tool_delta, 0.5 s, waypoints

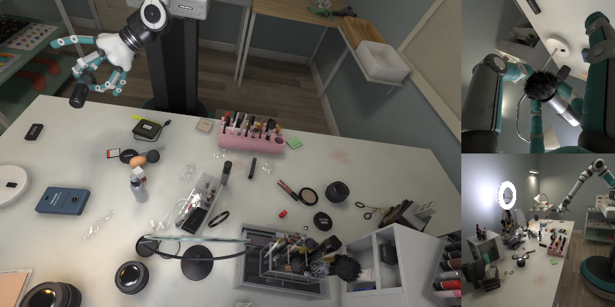R -345 402 527, -75 57 -33, 29 -16 -94, 47, tips 0 -26 144, 89 -29 145, 24 26 146, -22 25 145, -89 -29 145. Base. Camera 661, 12 80 59, 99 -14 0

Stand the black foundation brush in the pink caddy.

R500500500500500500486t500502499i500500500m492498498r509498498l500500500 B490593499
